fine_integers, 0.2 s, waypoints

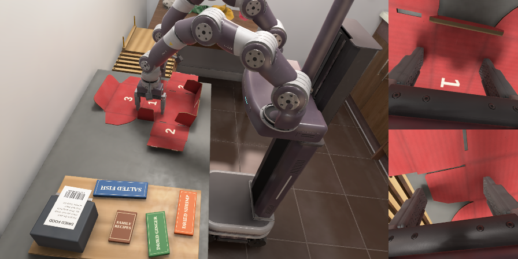R 503 -172 909, 0 4 -100, 8 100 4, 94. L 516 15 895, 0 0 -100, 100 -7 0, 93. Base. Camera 376 850 1636, -5 -71 -71, -99 -5 11
50288,-17177,90853,-1182,-31344,-649,9400,51599,1474,89477,-22995,-21357,-40,9333,0,0,0

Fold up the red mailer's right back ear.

50611,-17638,90088,-1018,-31321,-647,9400,51521,1519,88355,-22975,-21284,44,9358,-4,-3,2
